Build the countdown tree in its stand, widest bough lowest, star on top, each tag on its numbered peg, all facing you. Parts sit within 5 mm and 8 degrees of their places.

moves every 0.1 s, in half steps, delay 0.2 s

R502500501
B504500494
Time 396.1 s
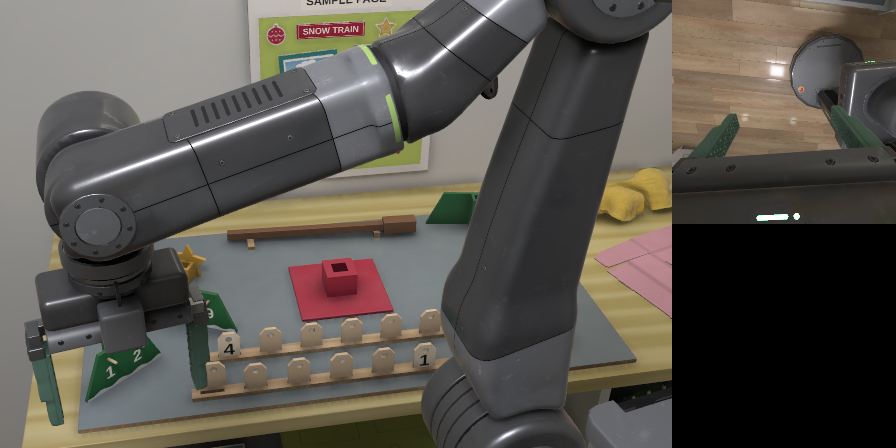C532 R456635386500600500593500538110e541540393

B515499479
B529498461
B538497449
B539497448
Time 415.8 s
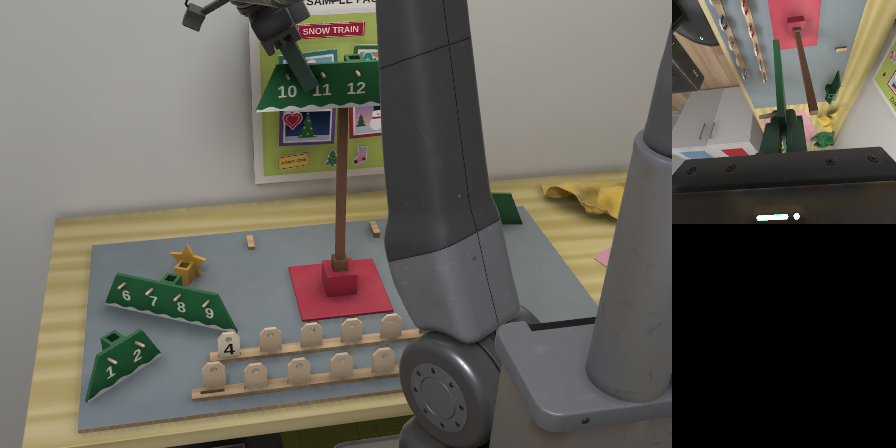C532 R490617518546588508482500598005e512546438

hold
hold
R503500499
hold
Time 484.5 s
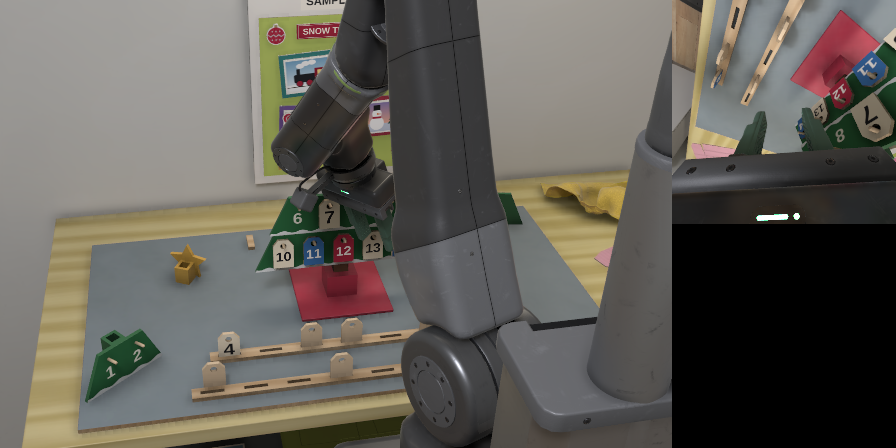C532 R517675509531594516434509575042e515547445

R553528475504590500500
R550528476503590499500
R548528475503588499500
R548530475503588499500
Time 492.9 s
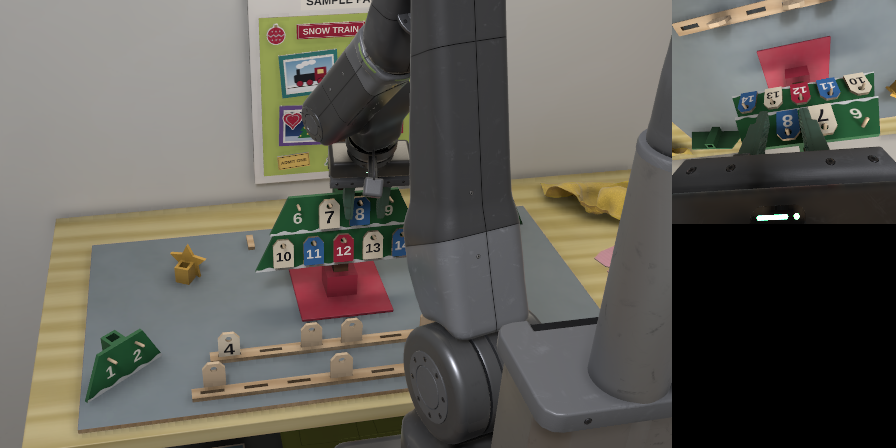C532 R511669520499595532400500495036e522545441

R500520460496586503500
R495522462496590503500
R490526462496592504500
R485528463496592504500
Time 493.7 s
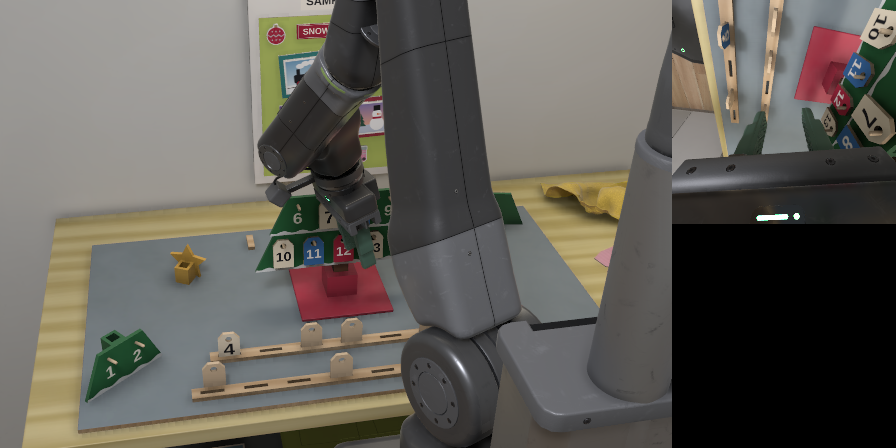C532 R509678505524597509464500593042e512548447

R469530482500592504500
R467530486502592505500
R467530490502592505500
R468530493504592506500
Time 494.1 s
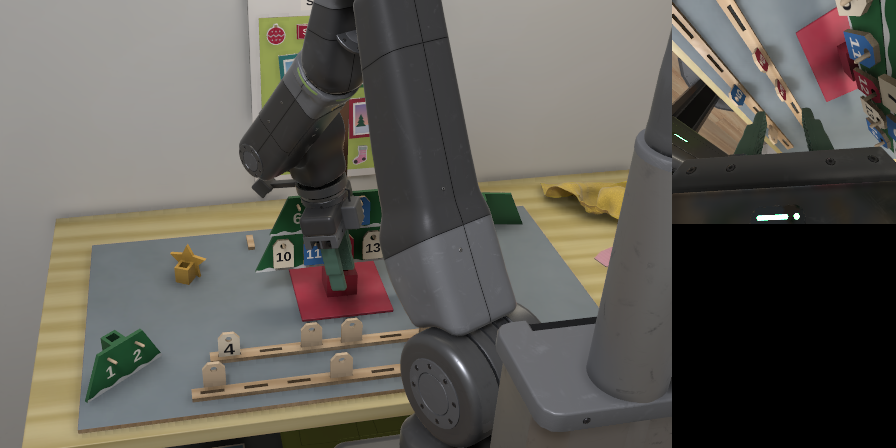C532 R502685500521598494531500595042e507553453

R466528496504590504500
R470528498504582502500
R476528499504568502500
R487530498503544504500
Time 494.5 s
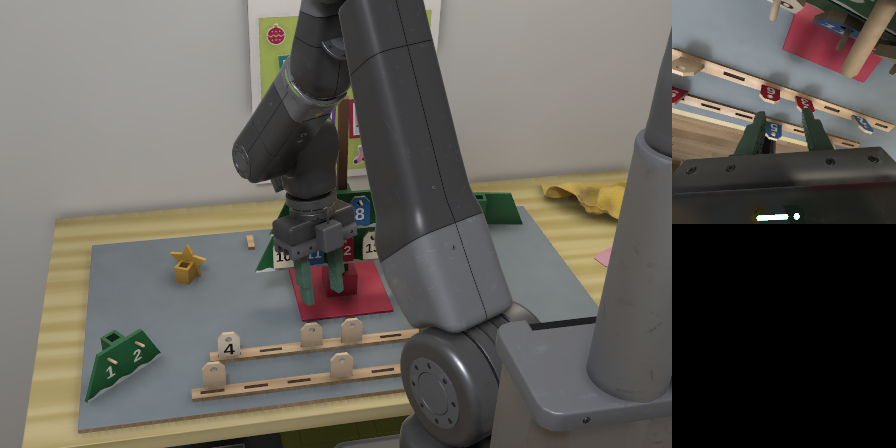C532 R495692499510598485584500554042e503556459

R496530496501522503500
R500522496500508500500
R500512496
R502504496
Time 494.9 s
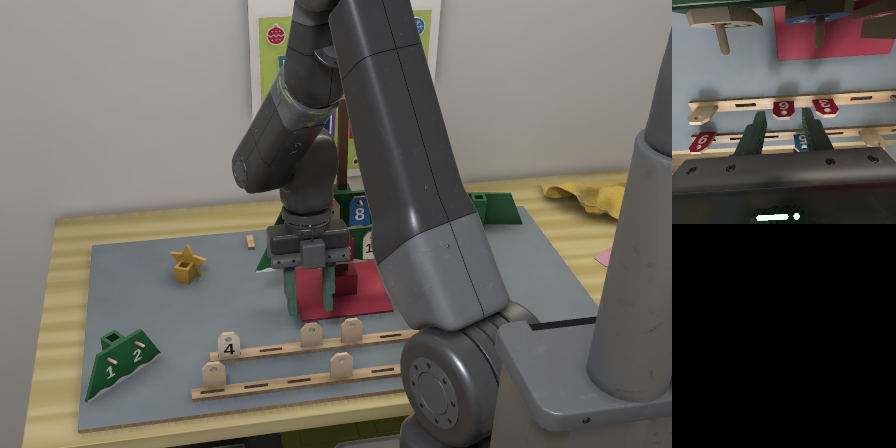C532 R491698499503599484598500521042e500560463

hold
hold
hold
R502516496
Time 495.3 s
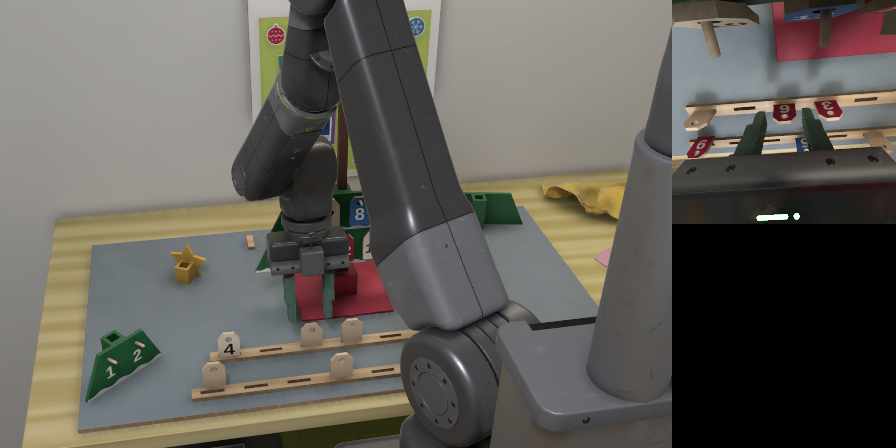C532 R491700498503599484598500520042e499561464

R503532495500502500500
R501534494
R501524494
R503512495
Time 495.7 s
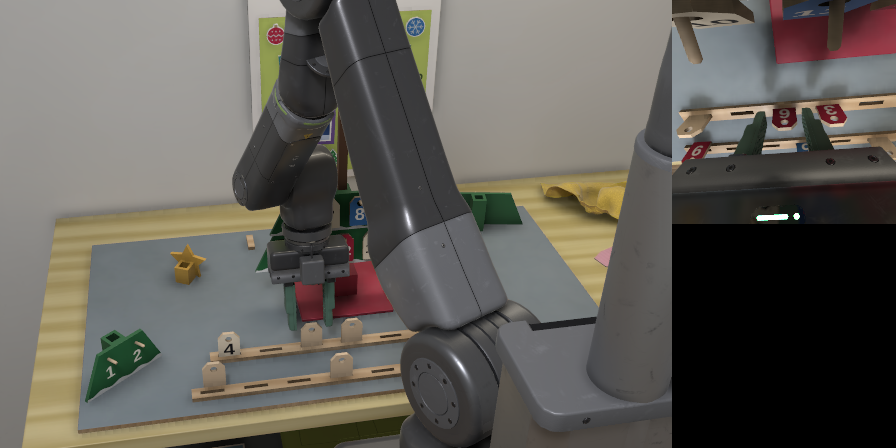C532 R491704498503599484598500520042e498563467

hold
hold
R501500498502500501460
R501500498502500501460
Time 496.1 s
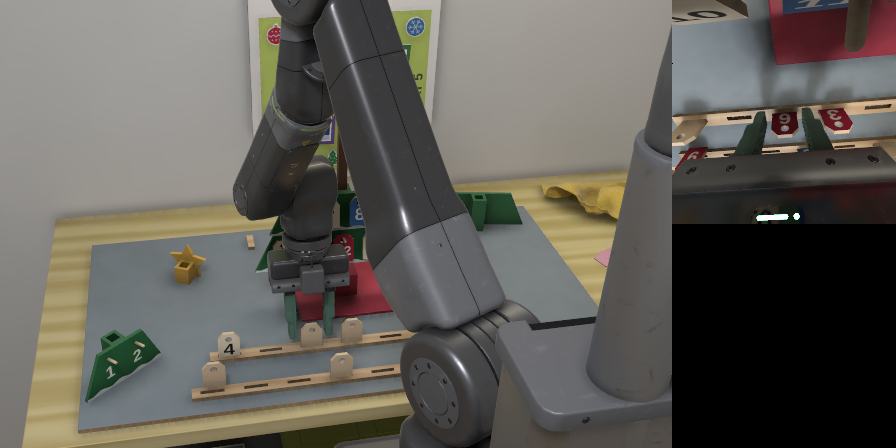C532 R491707497503599484598500520042e496565469

R501500498500500500460
R503500499500500500467
hold
hold
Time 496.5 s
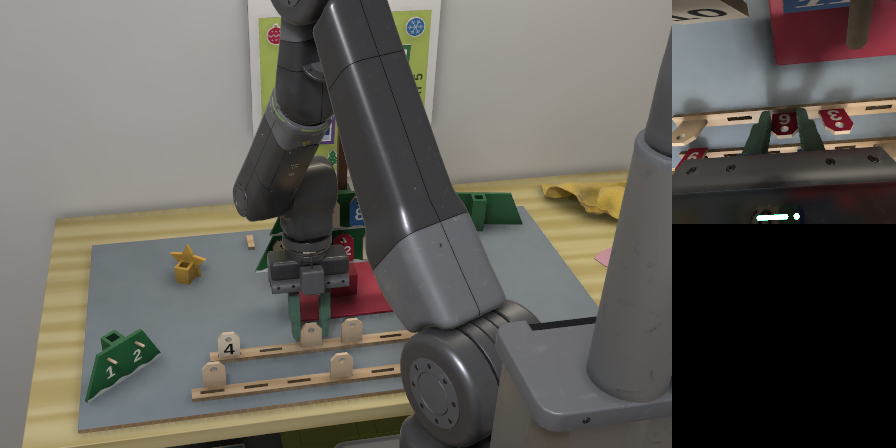C532 R491707497503599485598500520030e496565469

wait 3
R501486498
R501474498500494500500
R496470498500476500500
R492472498500454500500
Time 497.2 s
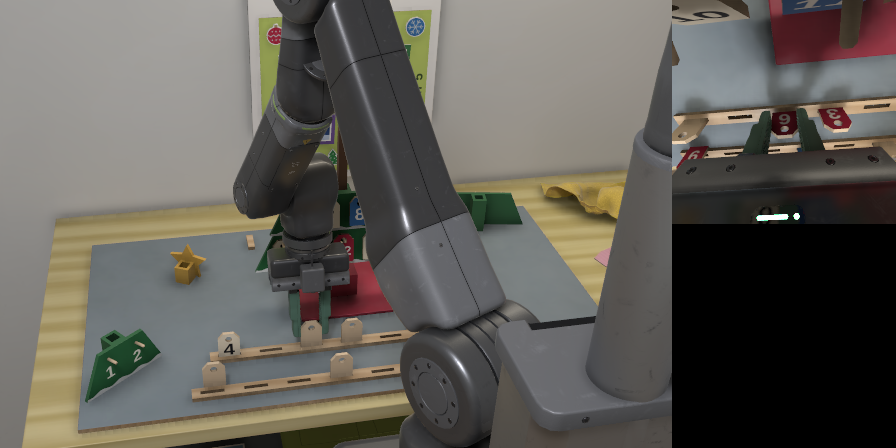C532 R491706498503599485598500520030e497564468

R487472500500434500500
R485468504502420501500
R484466505502414501500
R484466505502414501500
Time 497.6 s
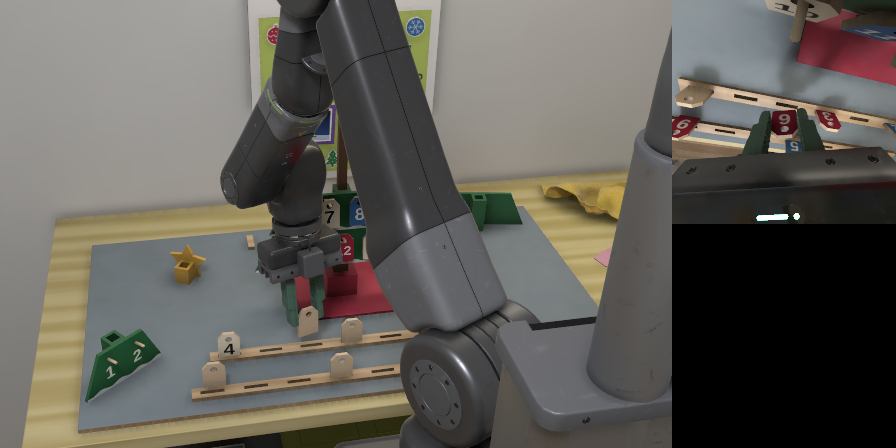C532 R489700498508599487583500556030e497561463

R485466508502416501500
R488464510499414502500
R490464511499414502500
R492464512502414501500
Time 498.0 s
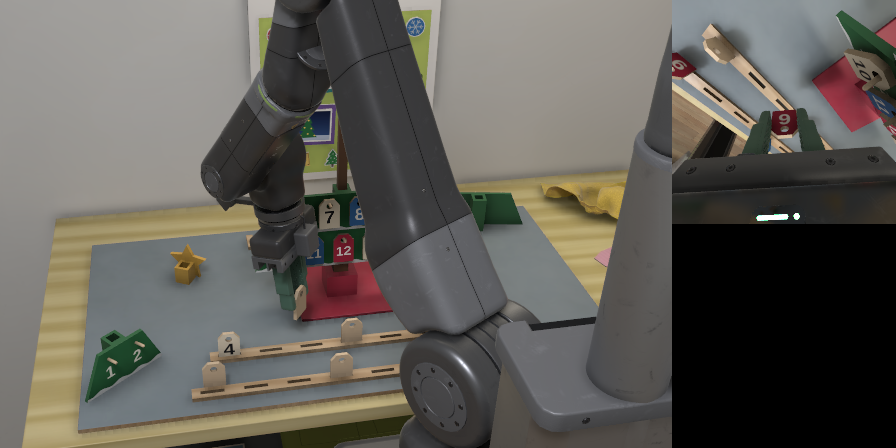C532 R485692500514599495533500594030e497557456

R496462513502414501500
R499462515499414502500
R501464516499414502500
R504466518500414500500
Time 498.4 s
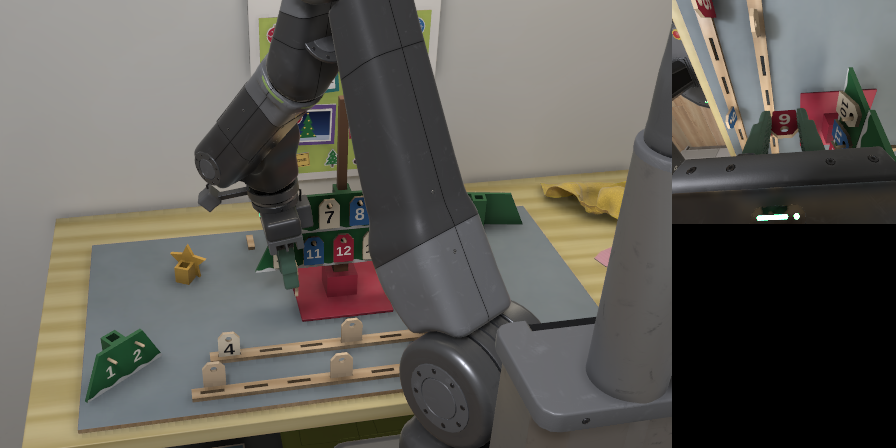C532 R484684503513599504470500595030e500554450

R507466517500414500500
R509468518499414502500
R513470520499414502500
R514472521500414500500
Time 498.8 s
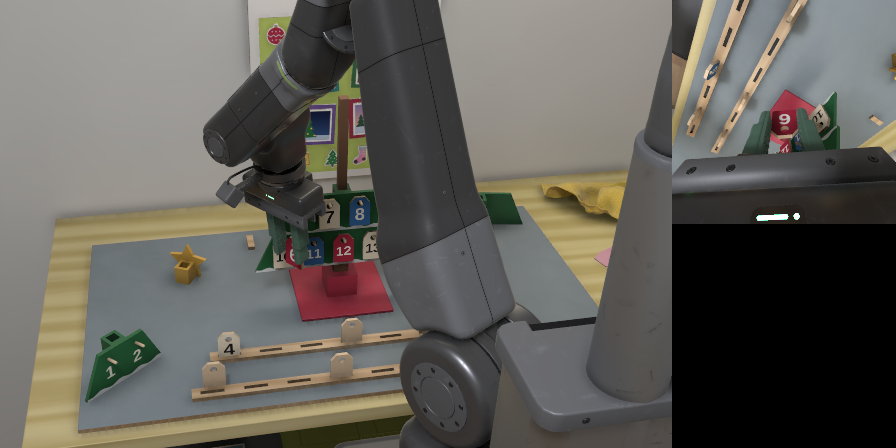C532 R484677506507599510419500558030e506550446

R514476521500420500500
R514480521500428500500
R509488522500448500500
R503494521500468500500
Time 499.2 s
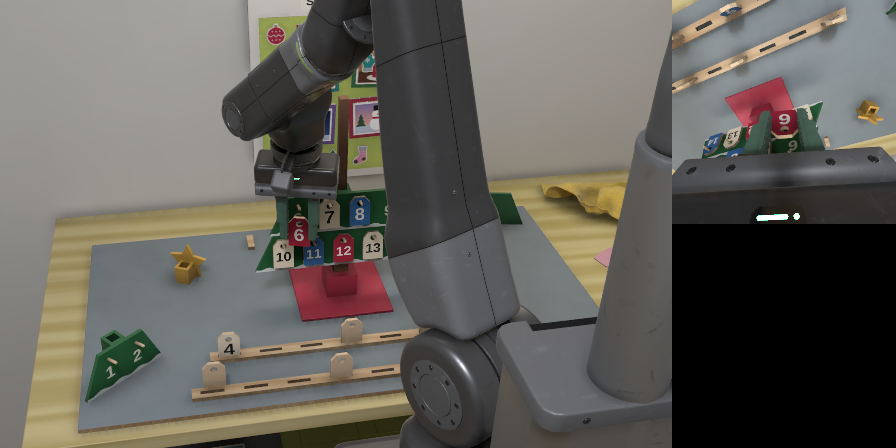C532 R487672511500599512400500502030e511548444

R501498516
R500498509500496500500
hold
hold
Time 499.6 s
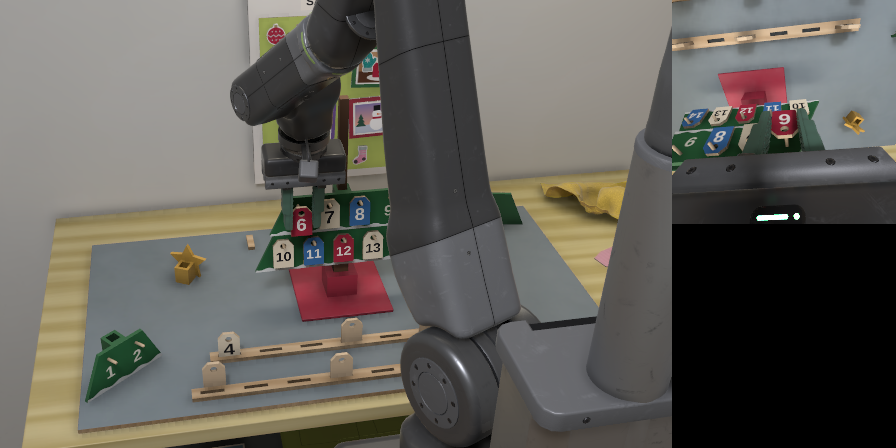C532 R488671515497599511402500481030e512548446

hold
R499502511503500499500
R496504522504500500500
R496506527
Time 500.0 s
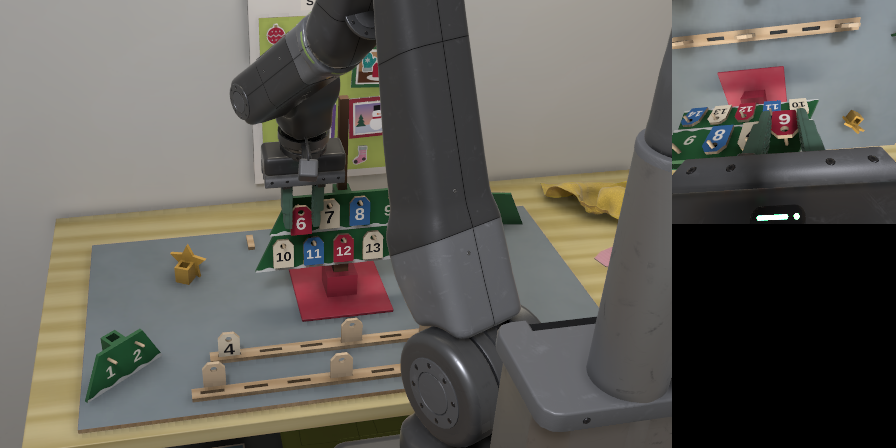C532 R488671516498599511402500481030e512548446

R497506523502500501510
R497502514502500501506
R500500504
hold
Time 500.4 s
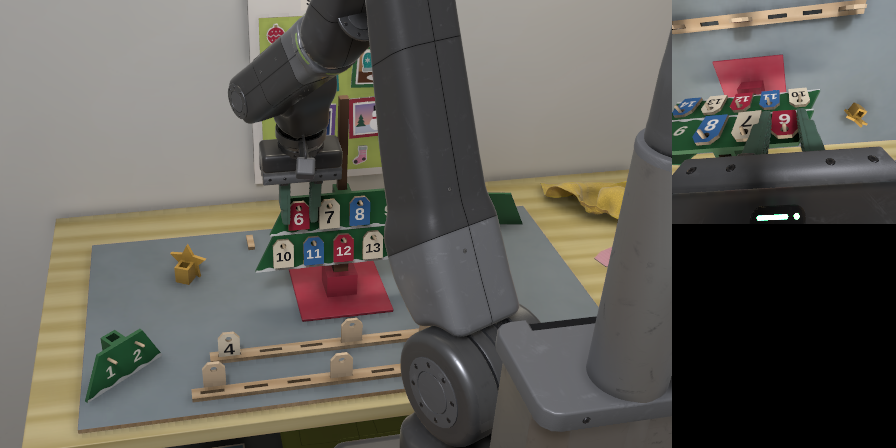C532 R486672521497599513402500481030e511550450

hold
hold
hold
hold
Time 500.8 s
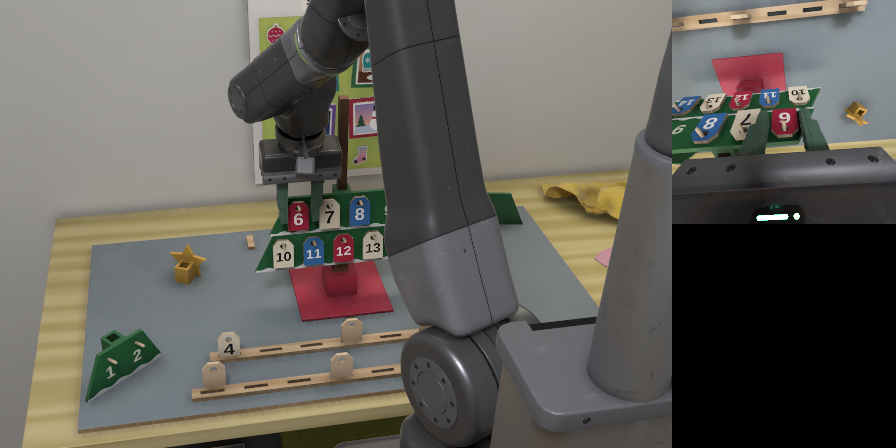C532 R486672522497599514402500481036e510550450

R504488484
R503480468498500499500
R490486448492500498500
R472502435484500496506
R453526423476500495500
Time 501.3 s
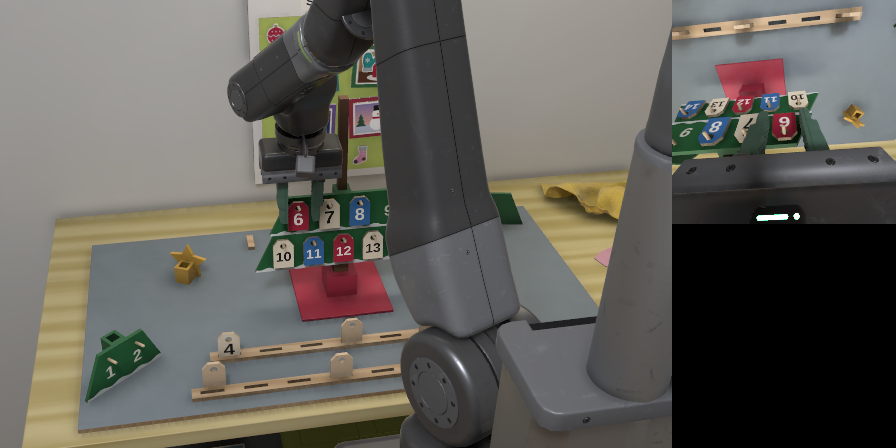C532 R487670518498599513402500481036e512549447

R441544417471498495500
R434556418470500494500
R433560420470500494500
R434564422470500496500
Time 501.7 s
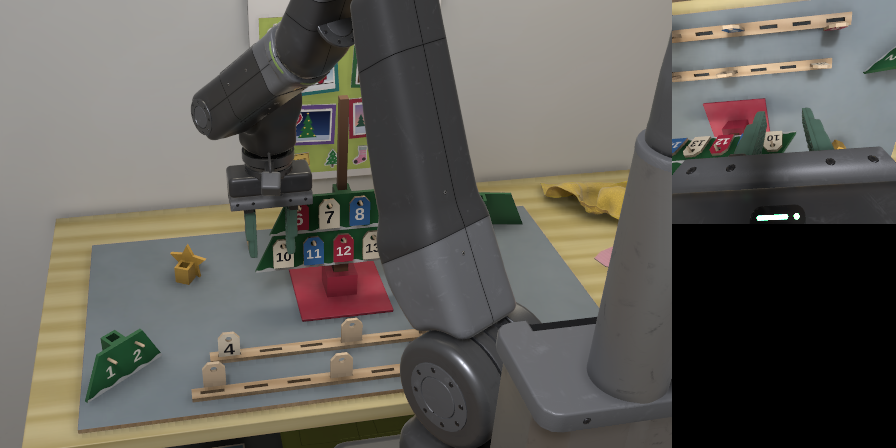C532 R476676501502600495402501480042e506550446

R439568425470500496500
R451566433473500496500
R465564445477500497500
R483552462485500499500
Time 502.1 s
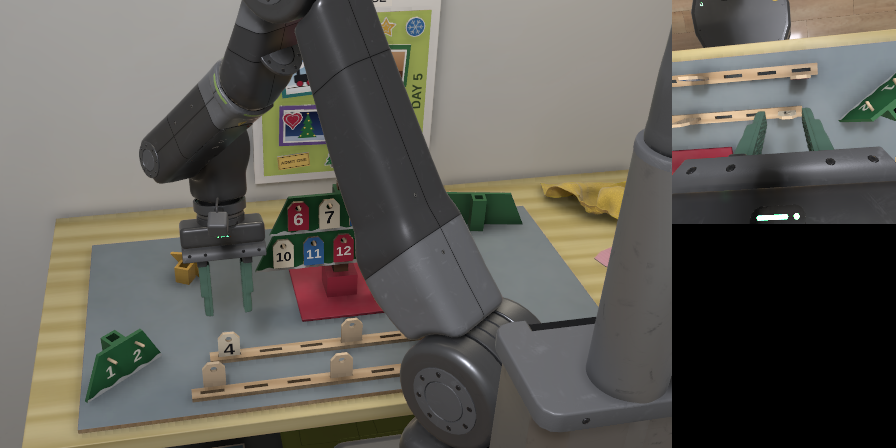C532 R462691485506596473402501480042e491558452

R496538480
R501522489
R504510493
R502502496500500500500
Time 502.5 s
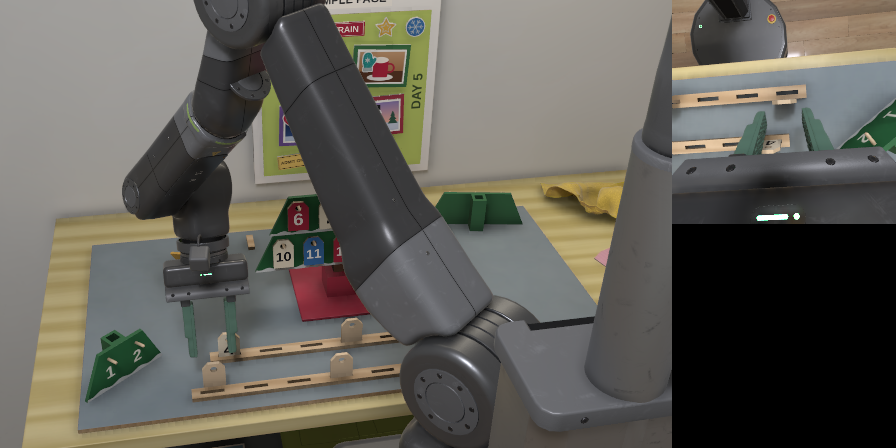C532 R458701478507593465402500480042e481566457

R503500499
hold
hold
hold
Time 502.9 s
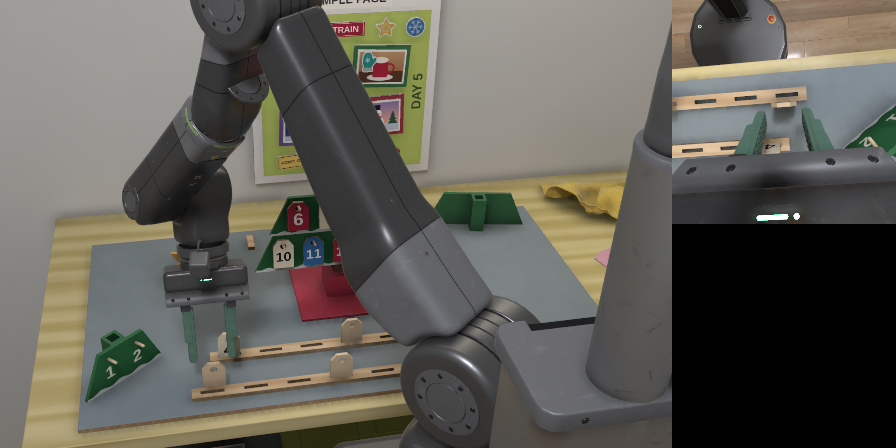C532 R458702477507593465402500480042e480567457

hold
R503498499
hold
R504498500
hold
R503498499
hold
R502506496
R500518491
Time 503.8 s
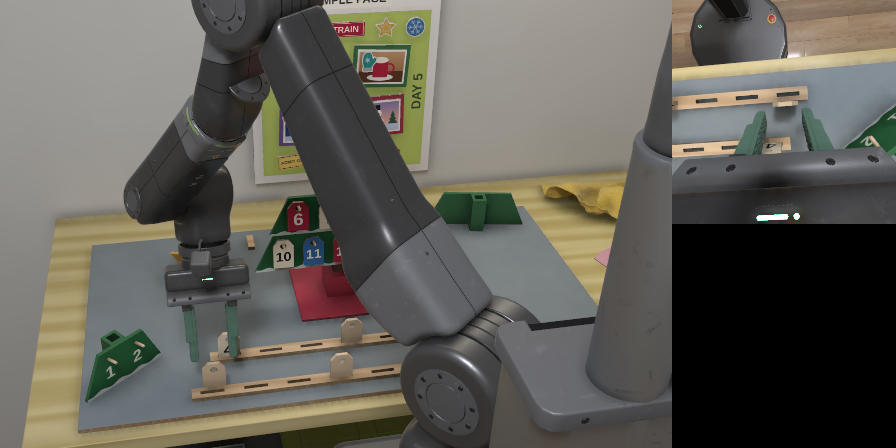C532 R459702478507593465402500480042e480567457

R502524487498502499500
R504522488
R504514493
hold
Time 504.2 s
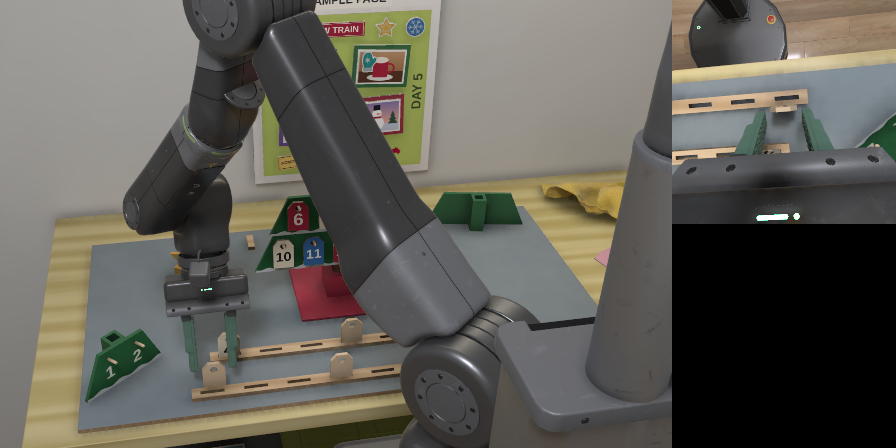C532 R458706476508593464402501481042e478569458

hold
R503500499501500503460
R503500499500500500460
R503500499500500500460
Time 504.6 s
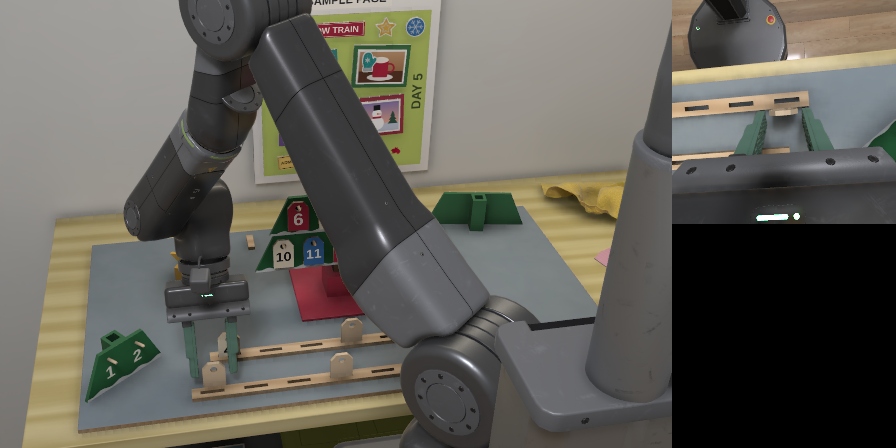C532 R459707475507593464402500481042e477570459

hold
hold
R501498498500500500490
R501498498500500500490
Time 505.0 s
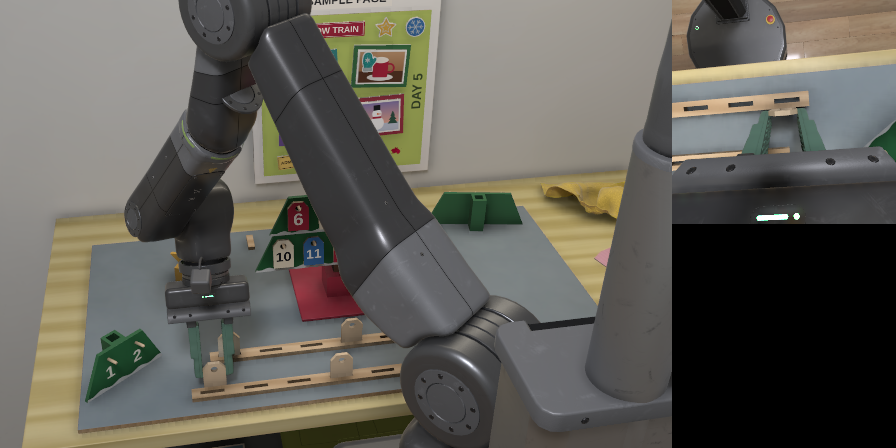C532 R459707475507593464402500481030e477570459

R503498499500500500490
hold
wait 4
R503484499
R504470500500506500500
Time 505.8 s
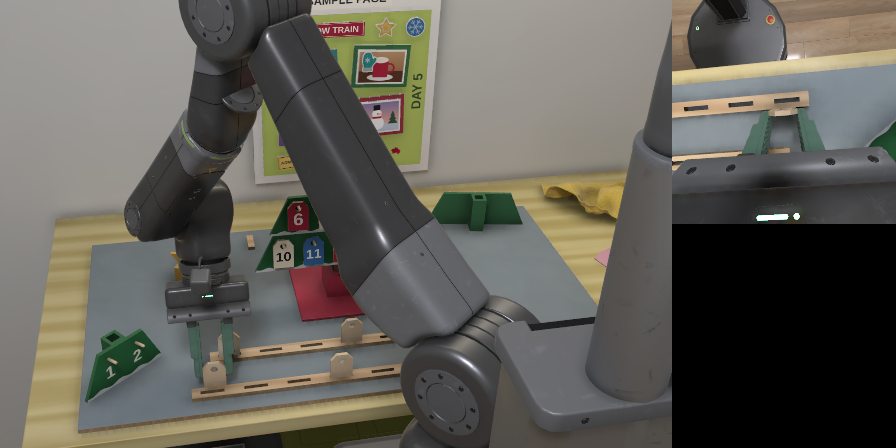C532 R459707475507593464402500481030e477570459

R513460502500526500500
R522456509500548500500
R538452519502568501500
R552452526500582500500
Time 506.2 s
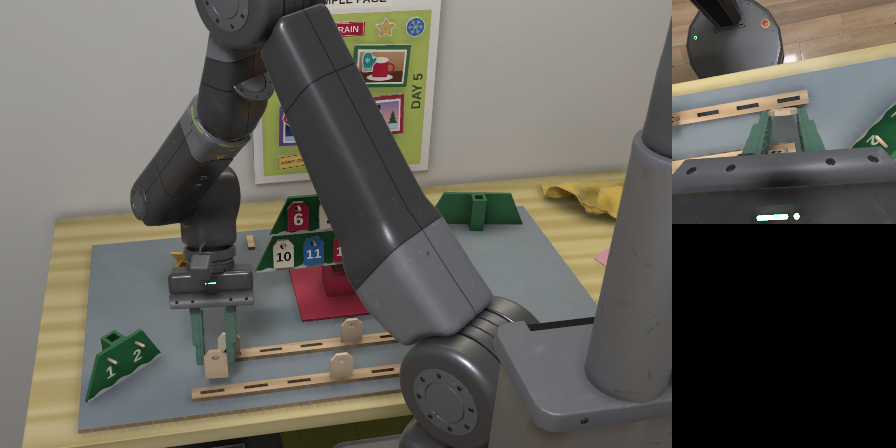C532 R460701476503593463400500494030e481567457

R561456530500588500500
R564460534500588500500
R565464535500588500500
R566466538501588498500
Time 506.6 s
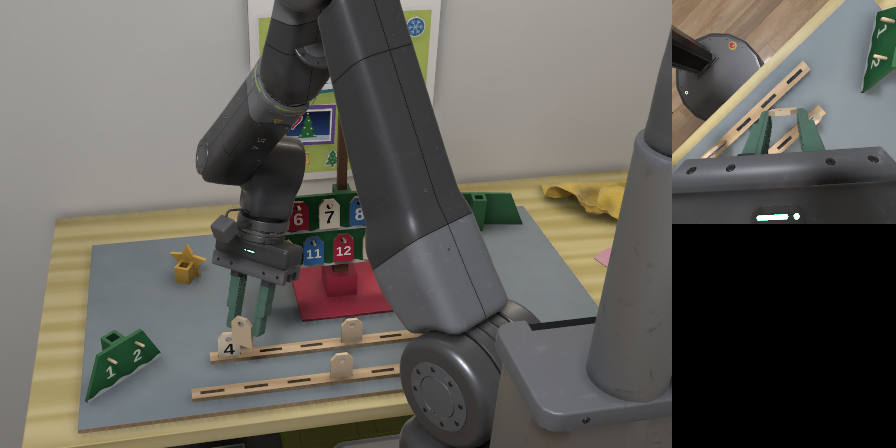C532 R471691482481593469415500552030e497557456

R567468540501588498500
R569468541501588498500
R570470544500588500500
R570470544500588500500
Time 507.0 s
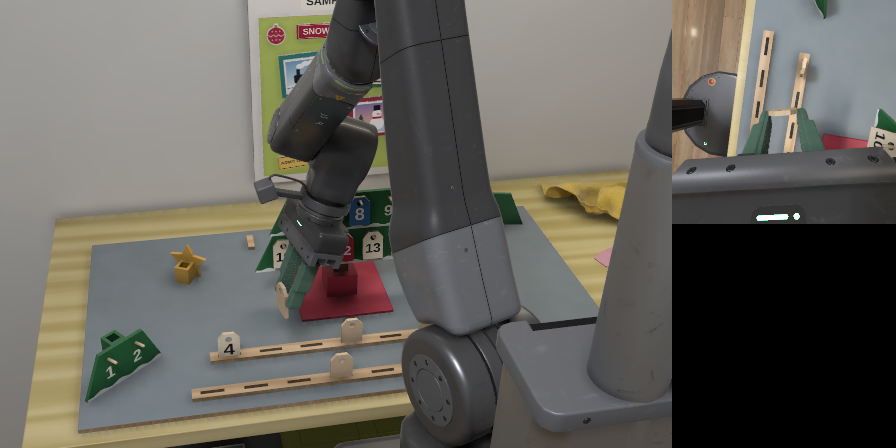C532 R485684491466593487465500594030e513550452

R572472545501588498500
R572472547501588498500
R572474549499588497500
R569476550499588497500
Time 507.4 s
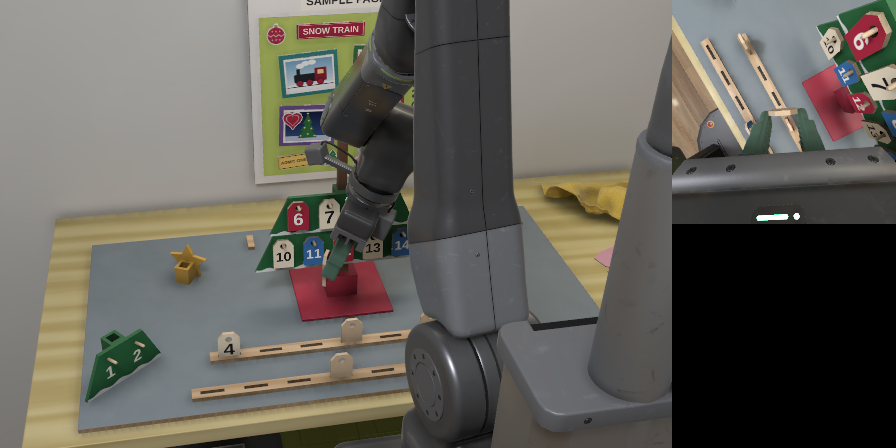C532 R501678500466593510530500595030e524546444

R565478548501582498500
R559480547501576498500
R548484546500570500500
R537488547500562500500
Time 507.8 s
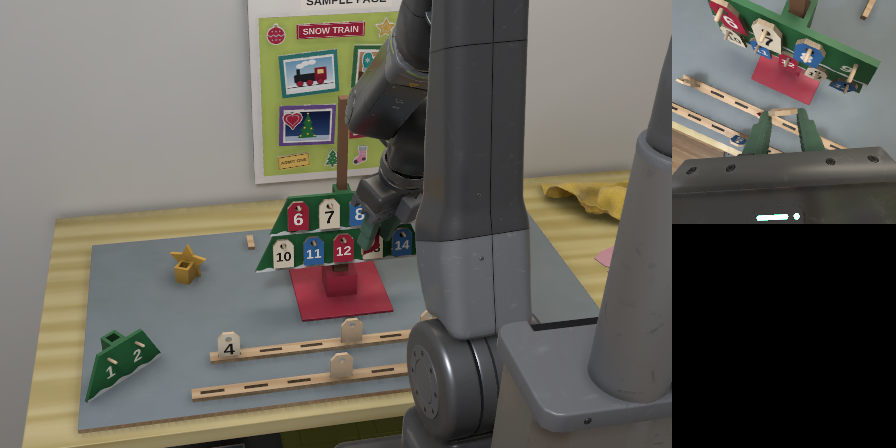C532 R515673511479594528581501559030e528544439

R521492542501544498500
R509494536501528498500
R502496523
R498498513500504500500
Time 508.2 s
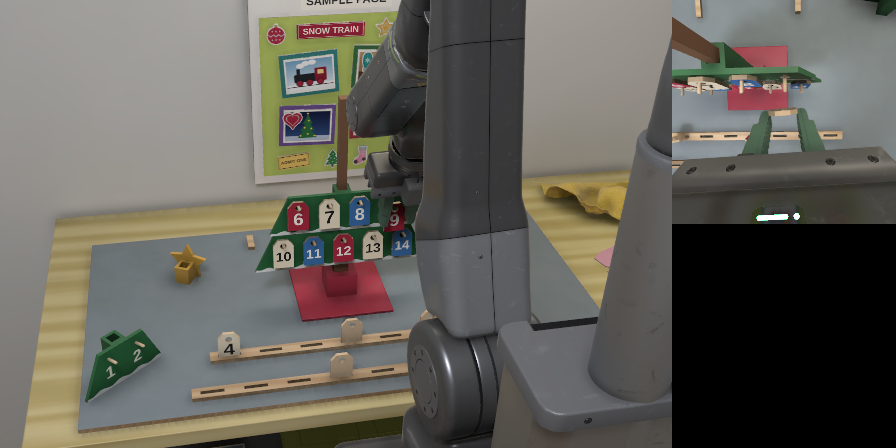C532 R522671520492594534597500524030e527544441

hold
R500500500
hold
hold
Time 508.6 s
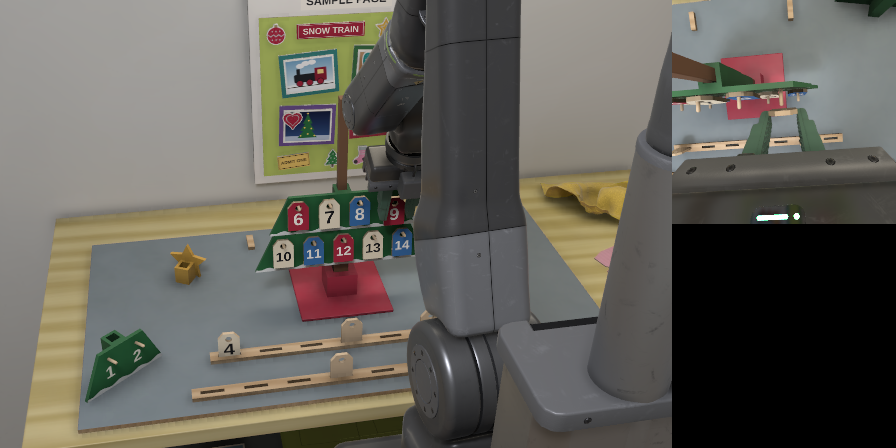C532 R522671523493594534598500520030e527545443

hold
hold
R499500497
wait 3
R496502512
R493504523
R493506528
R496506522500500500510
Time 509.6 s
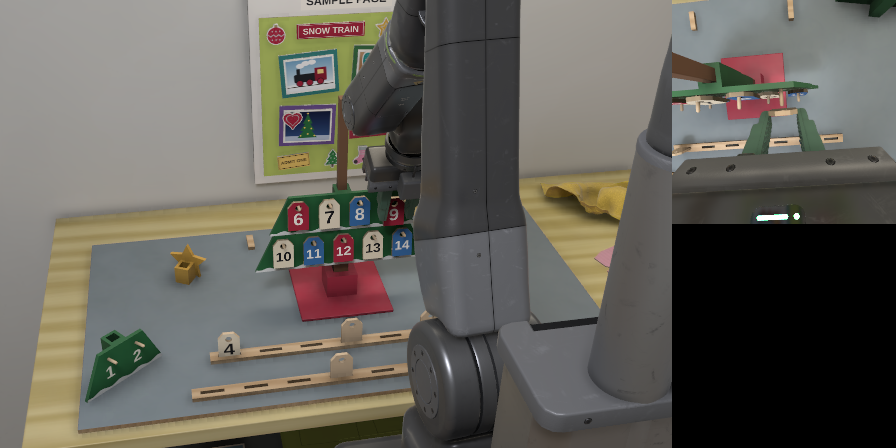C532 R522671524493594534598500520030e526545444

R498502513500500500506
hold
R500498500
hold
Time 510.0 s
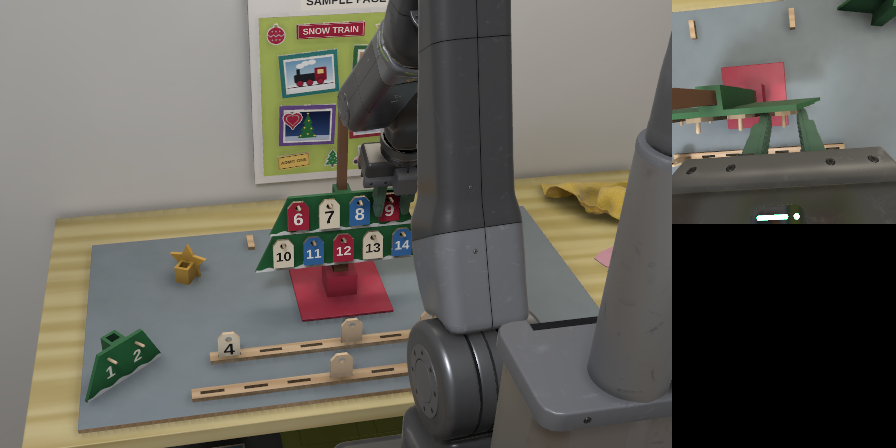C532 R521672529493594533598500520030e525547449

hold
hold
hold
R504488484
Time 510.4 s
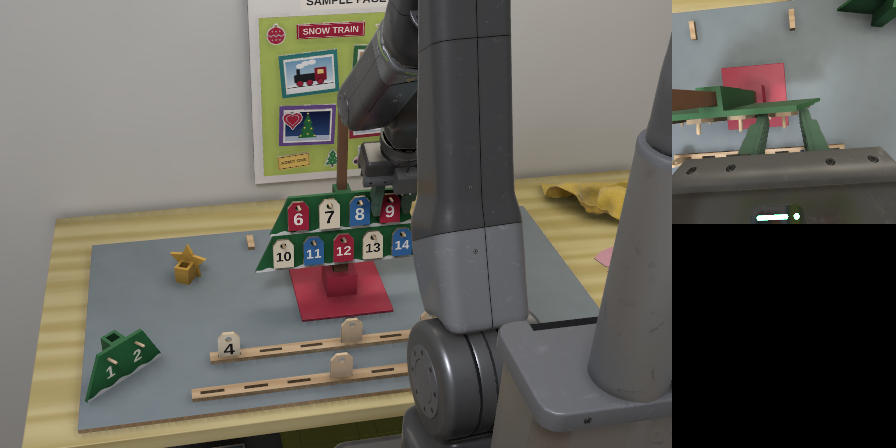C532 R521672529493594534598500520036e525547449

R510478467498498499500
R518468455492486498500
R529464456488476496490
R542472483485470495500
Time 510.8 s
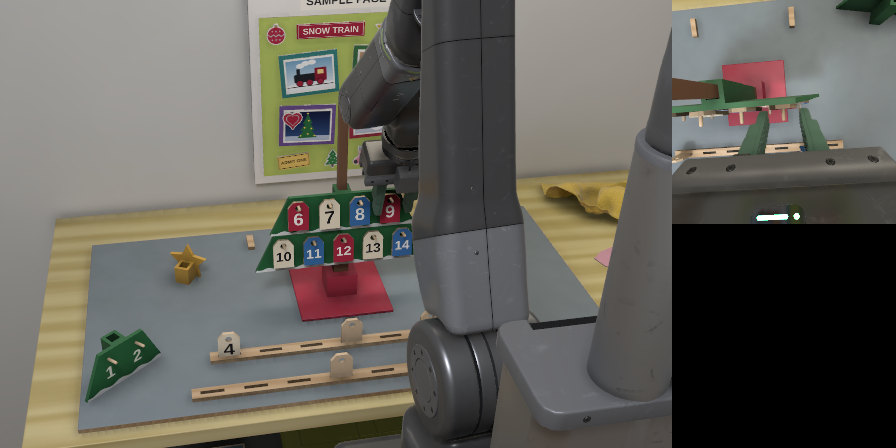C532 R521670526493594533598500521036e526546445

R552488517481464493500
R552510557479458489500
R549524585478452487500
R540532598478448482500
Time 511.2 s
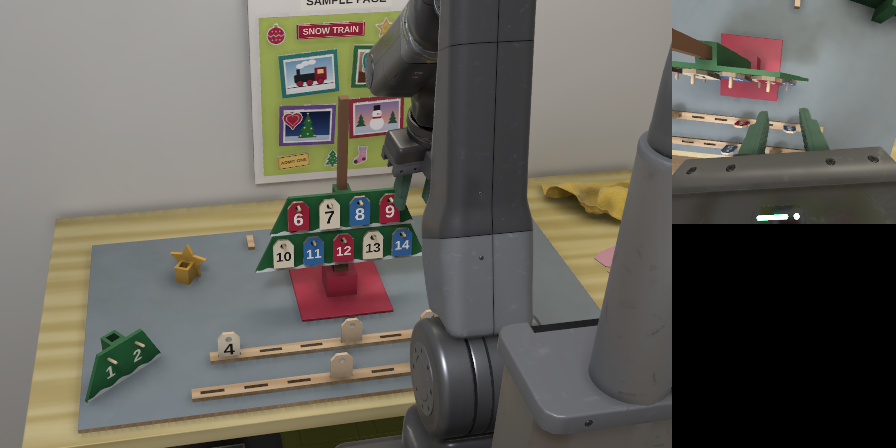C532 R530664522490597521591500541032e530545442

R535536600479446480500
R526540600482446478500
R521540602485446477500
R515540604487448476500
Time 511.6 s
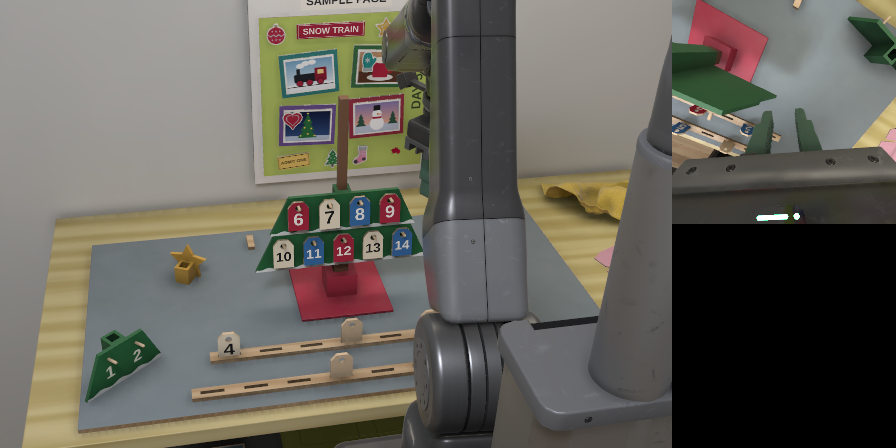C532 R539671542498600501569501572026e530556468

R511544604490448475500
R508548605494446472500
R505548601496448473500
R503546584498454477500
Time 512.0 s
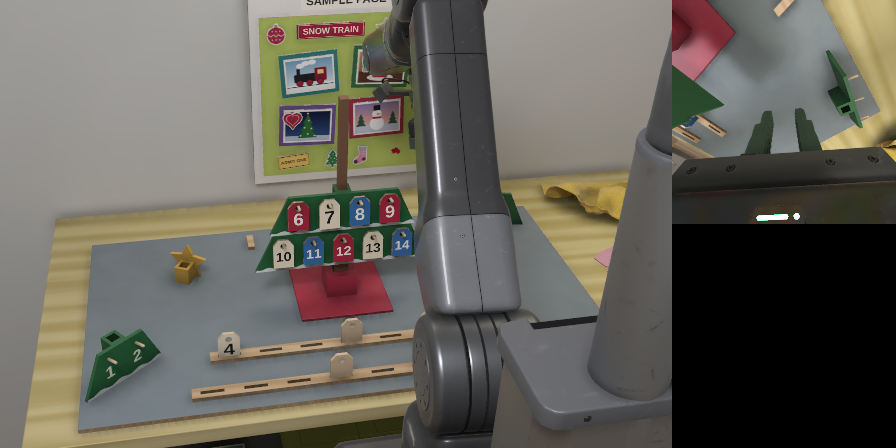C532 R543680565516598493536501593026e526574490

R505546563501464480500
R507540535502478487500
R508534515503490495500
R507522504
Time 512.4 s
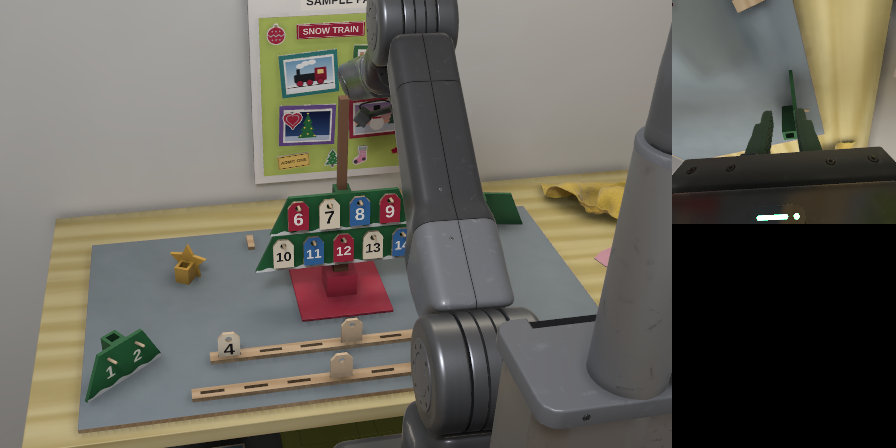C532 R544691583535594498503501600026e521592503

R504510500
R501504498
hold
hold
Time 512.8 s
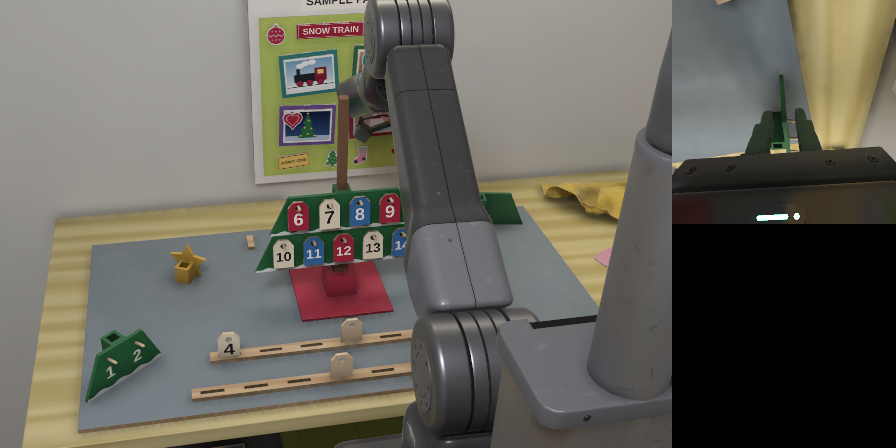C532 R546696585537593500499500600026e521596506

hold
hold
R508516497
R517532497
R519536498498498499500
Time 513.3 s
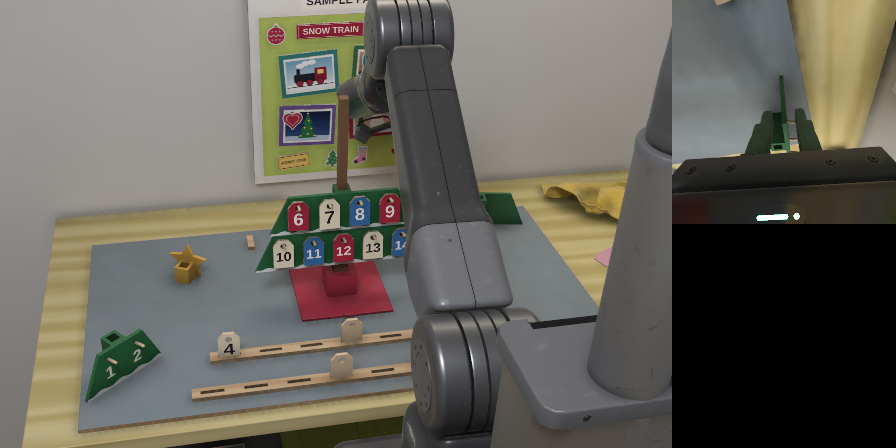C532 R546697585537593501499500600026e521596506

R514526498
hold
R501502498
hold
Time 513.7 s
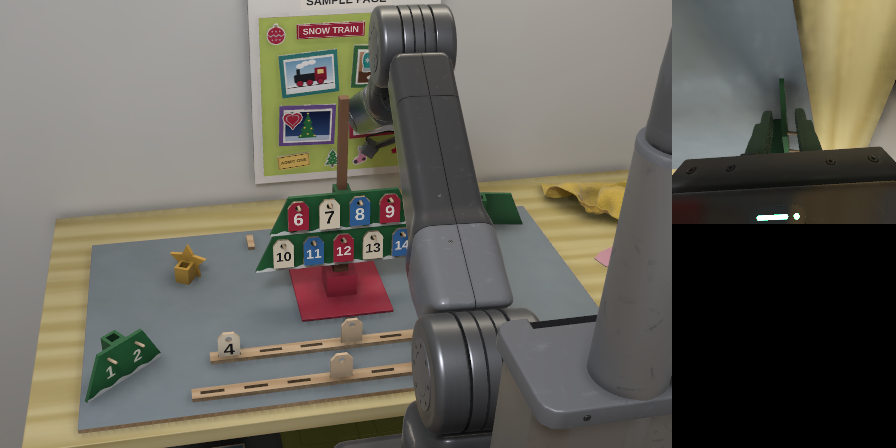C532 R549704585537593500498501600026e523599508

R499500497503500499474
hold
R501498498500500500500
hold
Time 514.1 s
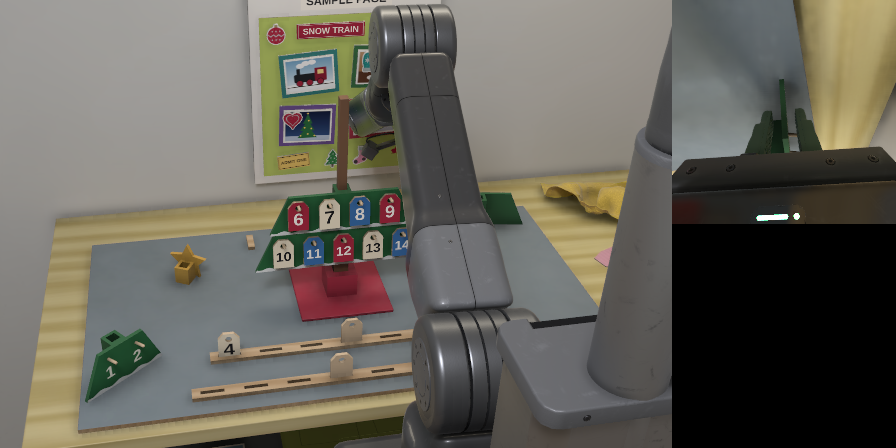C532 R549704585538593501498500600026e523599508

hold
hold
hold
hold
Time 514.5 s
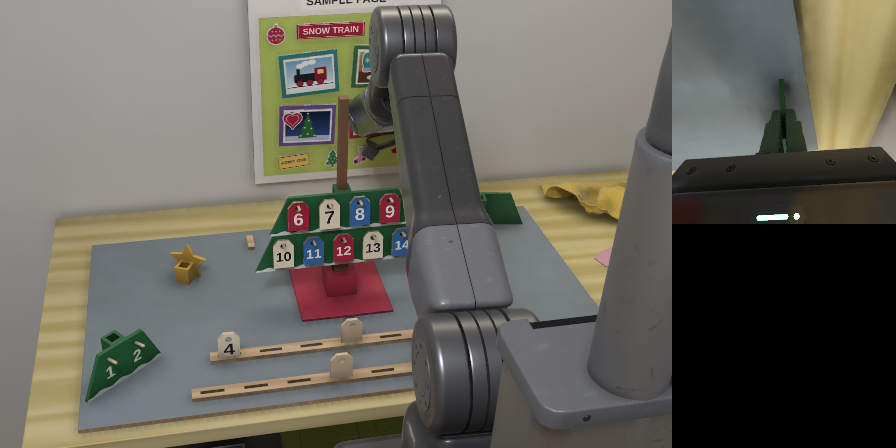C532 R549704585537593500498500600005e523600508

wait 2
R499480497
R499460497500502500500
R504440493500510500500
R509432487500520500500
R514428471500540500500
